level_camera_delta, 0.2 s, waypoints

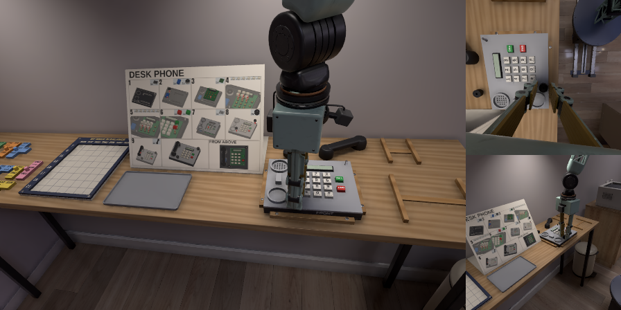R 97 457 432, 0 100 0, -34 0 -94, 34. Camera 520, -6 61 79, 99 11 0

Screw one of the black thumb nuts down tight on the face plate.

R500500500500424499500
